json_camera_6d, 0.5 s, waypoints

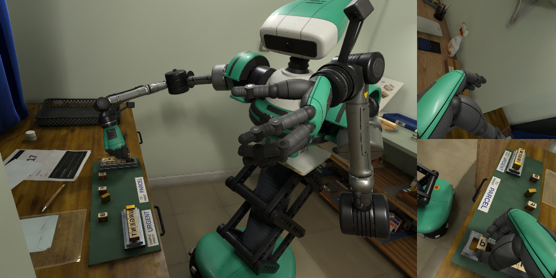R -327 67 1018, 15 67 72, 30 67 -68, 11, tips 15 28 124, 15 64 125, 7 45 63, -10 42 56, -22 42 51. L 48 -34 344, -99 12 9, -1 -66 75, 96, tips 15 12 123, 21 -106 124, 4 -106 125, -13 -107 122, -28 -104 102. Base. Camera 1364, 12 -89 -45
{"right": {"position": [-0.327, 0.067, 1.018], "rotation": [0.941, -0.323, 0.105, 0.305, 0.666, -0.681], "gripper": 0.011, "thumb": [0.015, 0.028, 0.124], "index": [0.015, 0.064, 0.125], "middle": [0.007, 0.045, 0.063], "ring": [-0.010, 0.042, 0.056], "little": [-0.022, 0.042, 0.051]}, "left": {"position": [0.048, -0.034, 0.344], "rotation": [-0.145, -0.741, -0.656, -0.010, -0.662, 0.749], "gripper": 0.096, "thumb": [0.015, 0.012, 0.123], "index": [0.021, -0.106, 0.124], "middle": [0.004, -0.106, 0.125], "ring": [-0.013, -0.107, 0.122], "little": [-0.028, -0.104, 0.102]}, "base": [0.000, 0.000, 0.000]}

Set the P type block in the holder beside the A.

{"right": {"position": [-0.332, 0.073, 1.021], "rotation": [0.923, -0.355, 0.149, 0.333, 0.540, -0.773], "gripper": 0.000, "thumb": [0.016, 0.043, 0.120], "index": [0.017, 0.050, 0.121], "middle": [0.007, 0.045, 0.063], "ring": [-0.010, 0.041, 0.057], "little": [-0.022, 0.042, 0.051]}, "left": {"position": [0.048, -0.035, 0.345], "rotation": [-0.145, -0.741, -0.656, -0.009, -0.662, 0.750], "gripper": 0.096, "thumb": [0.015, 0.012, 0.123], "index": [0.021, -0.106, 0.124], "middle": [0.004, -0.106, 0.125], "ring": [-0.013, -0.107, 0.122], "little": [-0.028, -0.104, 0.102]}, "base": [0.000, 0.000, 0.000]}
